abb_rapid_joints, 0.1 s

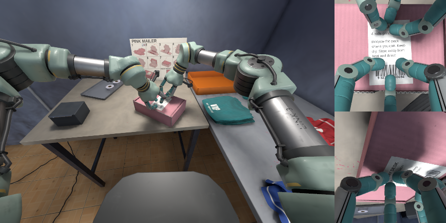R joints 105 10 -107 51 -75 88 50, 633 -3 942, -1 42 -91, -75 59 28, 7, tips 0 -10 146, 10 7 147, -10 6 147. L joints 115 27 -111 106 -112 62 -26, 567 39 947, 44 -29 -85, -12 -96 27, 22, tips 0 18 147, 15 -9 147, -18 -10 148. Torso joints 250. Base. Camera 109 -1 1292, 74 -2 -67, -2 -100 0
T_ROB_R: MoveAbsJ [104.7,10.0,-107.5,50.6,-74.5,87.6,49.9], vmax, fine, tool0;
T_ROB_R: g_MoveTo 7.1;
T_ROB_R: Set_thumb [0.0,-10.5,145.6];
T_ROB_R: Set_index [10.3,6.5,146.9];
T_ROB_R: Set_middle [-10.4,6.0,146.5];
T_ROB_L: MoveAbsJ [114.9,27.2,-110.7,106.4,-112.4,62.2,-26.2], vmax, fine, tool0;
T_ROB_L: g_MoveTo 22.0;
T_ROB_L: Set_thumb [0.0,18.0,146.8];
T_ROB_L: Set_index [15.3,-9.1,146.7];
T_ROB_L: Set_middle [-18.4,-10.5,147.9];
Set_torso [249.9];
Set_base [0.0,0.0,0.0];

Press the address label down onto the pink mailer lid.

T_ROB_R: MoveAbsJ [104.4,9.9,-107.6,50.6,-74.6,87.5,50.0], vmax, fine, tool0;
T_ROB_R: g_MoveTo 12.3;
T_ROB_R: Set_thumb [0.0,-18.5,149.6];
T_ROB_R: Set_index [10.1,6.6,146.9];
T_ROB_R: Set_middle [-10.9,6.5,146.8];
T_ROB_L: MoveAbsJ [115.9,26.6,-110.8,105.4,-109.1,64.3,-29.2], vmax, fine, tool0;
T_ROB_L: g_MoveTo 27.8;
T_ROB_L: Set_thumb [0.0,18.2,146.9];
T_ROB_L: Set_index [15.6,-9.2,146.8];
T_ROB_L: Set_middle [-25.8,-15.0,149.9];
Set_base [0.0,0.1,0.0];
